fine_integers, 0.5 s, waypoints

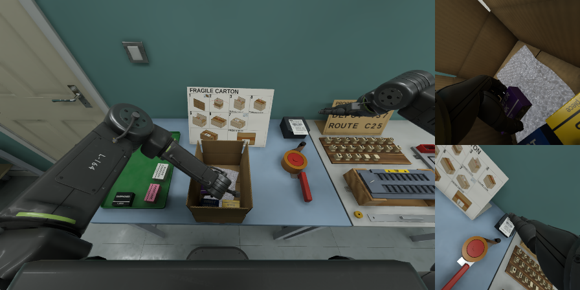R 498 -402 1143, -17 0 -99, 99 -1 -17, 24, tips 47 87 62, 22 120 81, 3 129 86, -15 119 85, -33 104 70. L 390 19 886, -16 22 -96, -98 6 17, 56, tips 13 -5 105, 17 -74 105, 3 -73 105, -10 -74 102, -23 -74 92. Base. Head 0 52. Camera 129 -3 1528, 61 0 -79, 0 -100 0
49821,-40247,114270,-21398,-21245,1880,2446,4663,8741,6225,2237,12037,8131,328,12856,8583,-1460,11923,8513,-3335,10444,7036,38968,1874,88573,-20889,22596,4225,5631,1291,-454,10460,1737,-7363,10515,307,-7328,10544,-1021,-7388,10211,-2311,-7447,9152,0,0,0,-12,9086

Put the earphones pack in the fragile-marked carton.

49824,-40254,114265,-21394,-21241,1874,2465,4655,8689,6293,2228,11976,8150,327,12859,8579,-1523,12130,8205,-3340,10452,7047,38991,1902,105987,-20888,22593,4226,5659,1288,-539,10458,1734,-7431,10512,312,-7317,10545,-1017,-7413,10211,-2301,-7447,9154,-16,5,-1,10,9087
